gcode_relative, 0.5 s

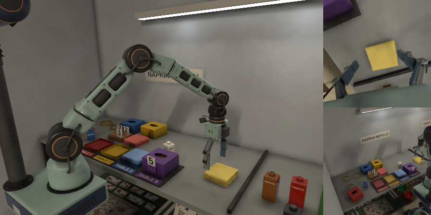R 502 -321 74, -1 0 -100, 100 -9 -1, 130. Base. Camera -327 -666 562, 77 58 -27, 59 -81 -3

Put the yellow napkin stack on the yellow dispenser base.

G91 G1 X12.1 Y-19.3 Z-22.0 A-0.1 B0.0 C-0.5 S129.8
